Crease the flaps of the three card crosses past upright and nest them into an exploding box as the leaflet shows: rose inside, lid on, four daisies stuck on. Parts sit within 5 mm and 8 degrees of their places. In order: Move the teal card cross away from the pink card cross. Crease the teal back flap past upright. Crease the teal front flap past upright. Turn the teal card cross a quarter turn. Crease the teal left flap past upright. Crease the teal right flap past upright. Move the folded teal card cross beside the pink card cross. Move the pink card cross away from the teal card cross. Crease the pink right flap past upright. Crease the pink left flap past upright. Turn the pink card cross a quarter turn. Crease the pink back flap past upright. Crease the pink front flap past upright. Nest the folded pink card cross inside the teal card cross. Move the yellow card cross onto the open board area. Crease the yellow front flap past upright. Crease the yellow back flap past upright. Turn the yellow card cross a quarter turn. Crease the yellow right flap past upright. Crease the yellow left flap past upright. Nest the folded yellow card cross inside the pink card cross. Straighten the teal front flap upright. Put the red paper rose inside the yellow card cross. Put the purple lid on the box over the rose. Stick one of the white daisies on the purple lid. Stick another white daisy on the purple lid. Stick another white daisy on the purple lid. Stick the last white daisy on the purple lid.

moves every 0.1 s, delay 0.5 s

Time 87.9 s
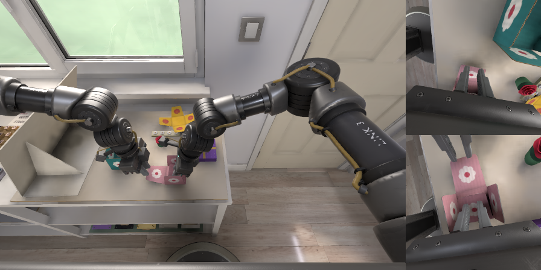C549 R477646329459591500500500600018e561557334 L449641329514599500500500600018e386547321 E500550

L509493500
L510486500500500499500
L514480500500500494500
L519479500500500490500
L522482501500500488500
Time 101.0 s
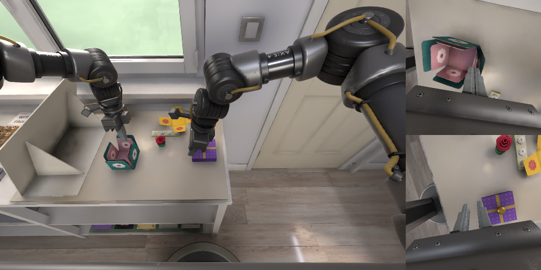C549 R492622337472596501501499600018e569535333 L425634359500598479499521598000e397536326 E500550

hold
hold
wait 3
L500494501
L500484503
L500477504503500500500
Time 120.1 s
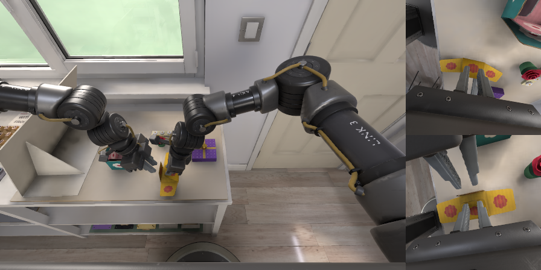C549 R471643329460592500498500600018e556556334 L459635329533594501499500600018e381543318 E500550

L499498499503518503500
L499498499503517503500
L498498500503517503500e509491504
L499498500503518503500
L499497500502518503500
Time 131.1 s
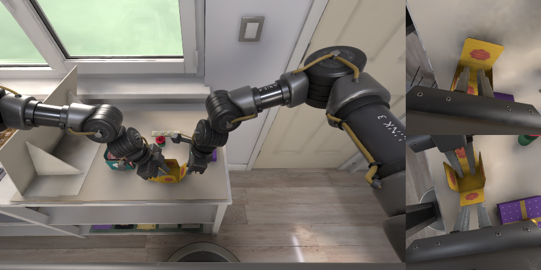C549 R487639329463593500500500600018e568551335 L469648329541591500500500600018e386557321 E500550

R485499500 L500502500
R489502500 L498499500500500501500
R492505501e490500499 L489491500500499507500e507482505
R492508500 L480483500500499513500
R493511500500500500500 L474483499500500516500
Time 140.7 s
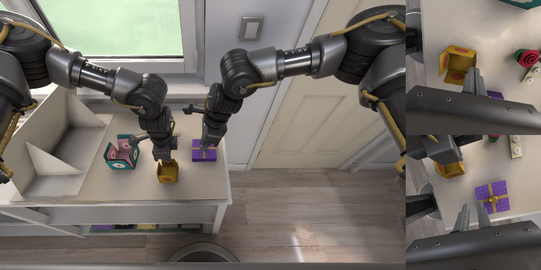C549 R502622341473596500501500600018e578534332 L470637337500600500499500600000e419535333 E500550

R471500490 L495468501
R469500489 L490458503
R477500491 L484454506
R489499496 L478454508499500500500e477467482
L471463511498500500500e473473481
L462474515498500500500
L455486517498501500500
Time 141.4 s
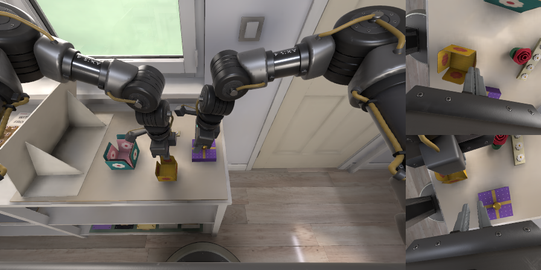C549 R493622338473596500501500600018e568535333 L469628338500600500499500600000e415527330 E500550

L450495519498501500500
L449500519497500500500
L451500519e479502489
L456499517498500501500
L465499513
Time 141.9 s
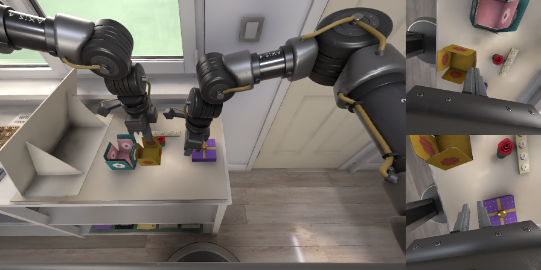C549 R488622337473596500501500600018e565535333 L456610343500600498499502600000e403516322 E500550

L477500508
L490500504
L498500501
hold
hold
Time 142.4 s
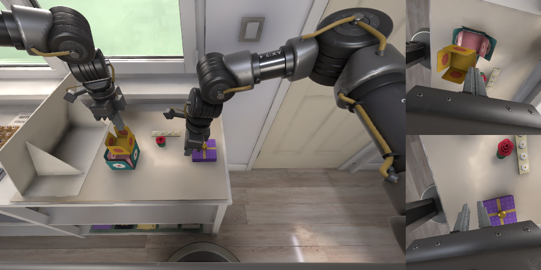C549 R489622337473596500501500600018e566535333 L429608353500600493500507600000e389518315 E500550

hold
L500510500499500500500
L500519500
L499525500
L499526501
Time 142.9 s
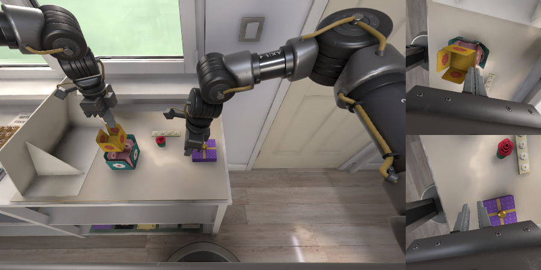C549 R489622337473596500501500600018e565535333 L424608355500600494500506600000e388518315 E500550

L499530501
L500532502
L500531502
L500528500e498523505
L500522498502500500500
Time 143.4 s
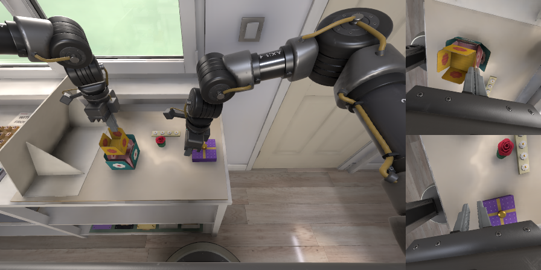C549 R489622337473596500501500600018e565535333 L424615355500600493500507600000e388522316 E500550

L500515497504500500500
L500511496505500500500
L501510496505500500500
hold
L500502499501500500500
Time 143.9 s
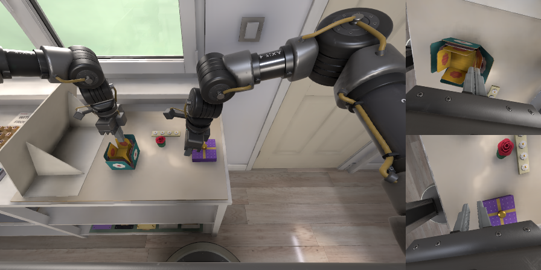C549 R489622337473596500501500600018e565535333 L424632355500600493499507600000e387535320 E500550

hold
hold
L500501500500500500510
L500501500500500500508
hold
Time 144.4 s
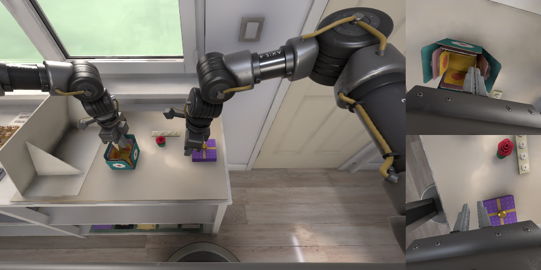C549 R489622337473596500501500600018e565535333 L424637354500600500500500600000e385537319 E500550

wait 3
L500498500
L500485500
L500472500
L500465499
L501465500
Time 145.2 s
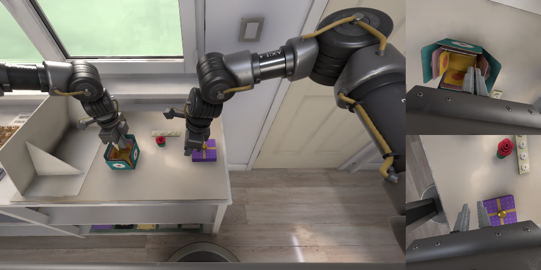C549 R489622337473596500501500600018e565535333 L424637354500600500500500600006e384538319 E500550

L501479500
L500492500
hold
hold
L500506510500500500494
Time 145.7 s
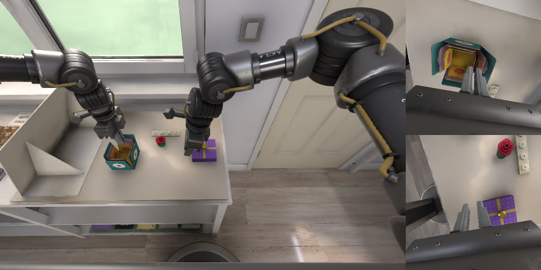C549 R489622337473596500501500600018e565535333 L424626354500600500500500600006e383530316 E500550

L500512520
L501517524e515510513
L501518523e515509512
L500516515
R500500499 L500512507
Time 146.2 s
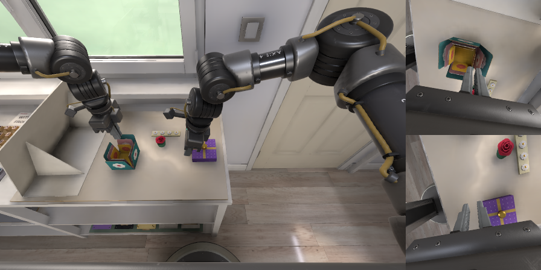C549 R489622337473596500501500600018e566535333 L424622354500600500500500600006e384529317 E500550

L500506498
L500500493
L500499489
L500499489
L500500489
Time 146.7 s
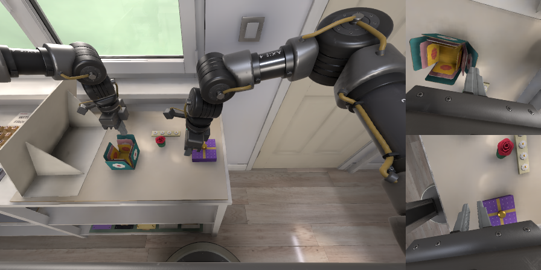C549 R489622337473596500501500600018e565535333 L424630364500600499500501600000e390534321 E500550

L500500488
L500500488
L500500489
L500498493
L500494497
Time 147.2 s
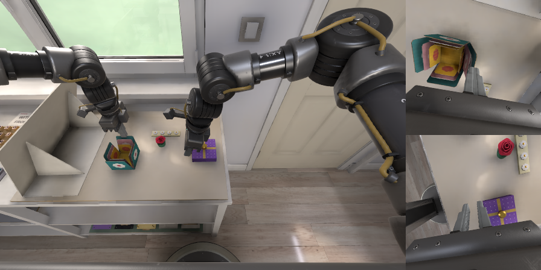C549 R489622337473596500501500600018e565535333 L425630361500600500500500600000e387534320 E500550

L500486500
L500479500
L500484499
hold
hold
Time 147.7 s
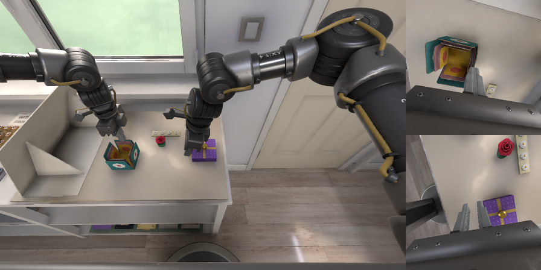C549 R489622337473596500501500600018e566535333 L425630357500600500500500600000e385533319 E500550

hold
hold
L513500503500509500540e511496506
L526500507500519500540e523494513
L534499509500524500540
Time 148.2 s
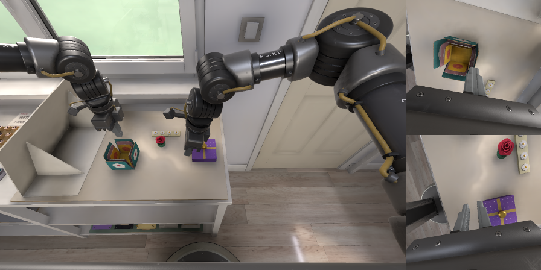C549 R489622337473596500501500600018e565535333 L424623357500600500499500600000e385530317 E500550

L537500510500526500540
L538501510500528500536
L537502510500527500500
L537507510500525500500
L536514510500523500500
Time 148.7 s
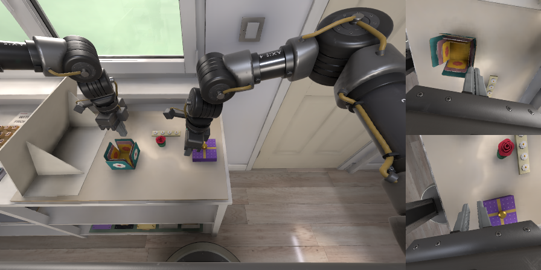C549 R489622337473596500501500600018e566535333 L430623358500600500513500599008e390528320 E500550

L527521508500516500500
L517522505501509499500e518512508
L508515502501504499500
hold
hold
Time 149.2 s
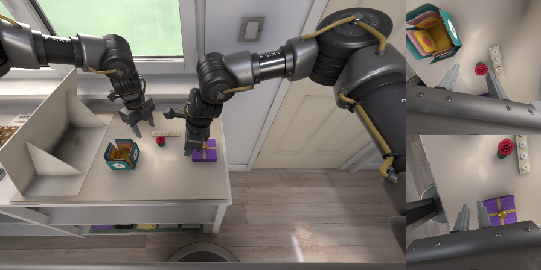C549 R489622337473596500501500600018e565535333 L451625364500600499561501579058e411529329 E500550

L500499500500500500500
hold
L500502500
L500511499
L500520499
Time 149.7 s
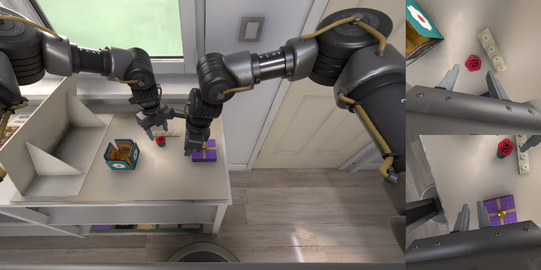C549 R489622337473596500501500600018e566535333 L458633365500600500571500571058e416533332 E500550

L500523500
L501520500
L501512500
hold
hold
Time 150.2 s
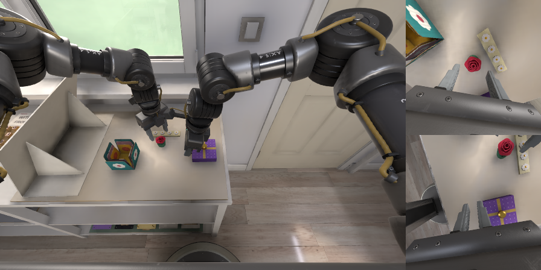C549 R489622337473596500501500600018e565535333 L458634366500600500571500571058e416534332 E500550

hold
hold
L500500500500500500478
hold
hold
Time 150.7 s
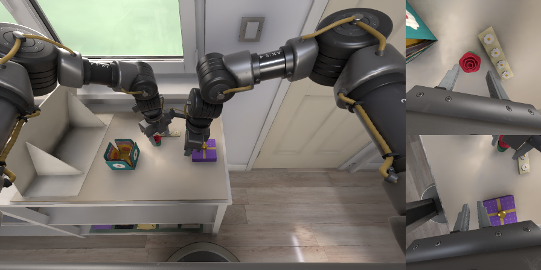C549 R489622337473596500501500600018e565535333 L458643365500600500571500571058e417540333 E500550

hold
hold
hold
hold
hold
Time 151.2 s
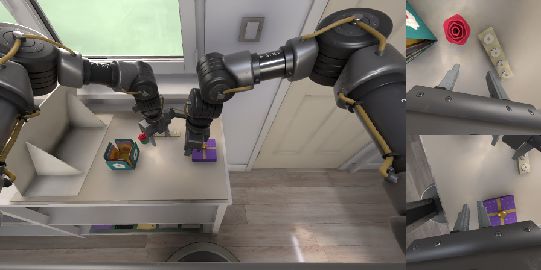C549 R489622337473596500501500600018e565535333 L458643365500600500571500571044e417540333 E500550

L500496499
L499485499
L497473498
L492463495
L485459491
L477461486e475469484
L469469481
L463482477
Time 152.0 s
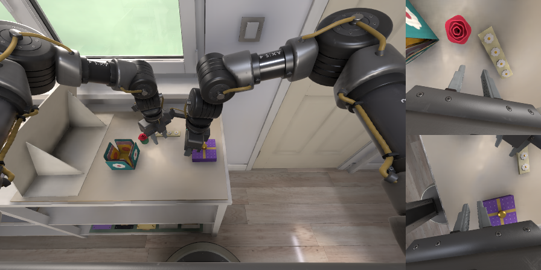C549 R489622337473596500501500600018e565535333 L458639365500600500571500571036e415536332 E500550

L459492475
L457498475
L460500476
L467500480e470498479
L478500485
